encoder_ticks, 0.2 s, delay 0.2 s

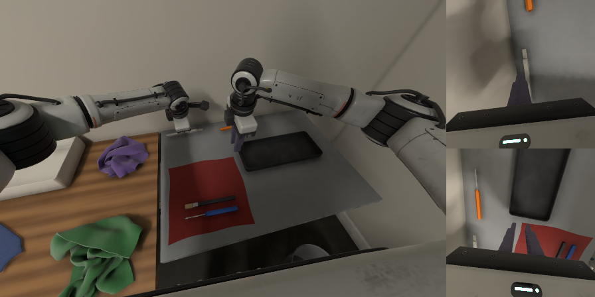R joints 77 29 -78 92 -106 92 -35, 513 -116 874, 10 2 -99, -99 -10 -10, 26. L joints 86 9 -105 61 65 -61 -21, 682 72 836, 50 6 -87, -86 -10 -50, 0. Torso joints 336. Base. Head -9 50. Camera 146 -12 1301, 64 -10 -77, -16 -99 0
2927,2375,1161,3092,845,3098,1650,26,3031,2156,858,2745,2790,1349,1814,0,336,0,0,2048,1945,2616

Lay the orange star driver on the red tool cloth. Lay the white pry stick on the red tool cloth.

2954,2299,1160,2819,822,3018,1435,26,3031,2155,858,2744,2790,1350,1814,0,336,0,0,2048,1945,2616
